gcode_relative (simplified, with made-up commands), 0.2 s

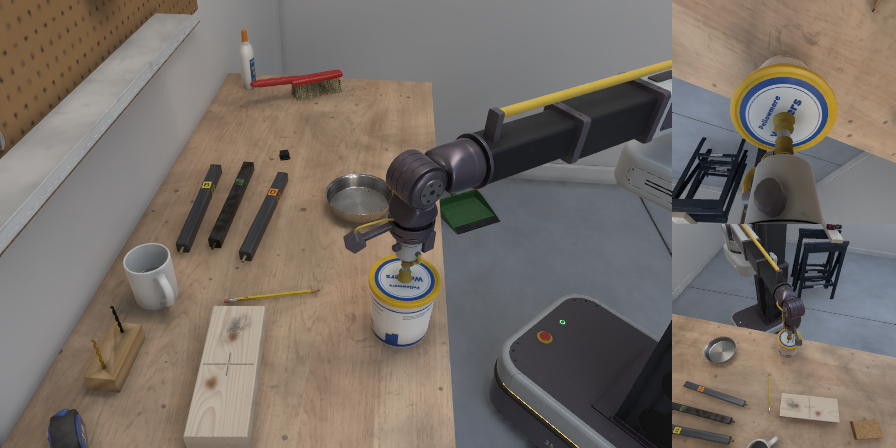R 171 796 117, 0 0 -100, 100 -8 0, 0. Camera -246 1276 746, 60 -49 -64, -63 -78 0

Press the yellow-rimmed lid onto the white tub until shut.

G91 G1 X0.0 Y-0.1 Z-3.6
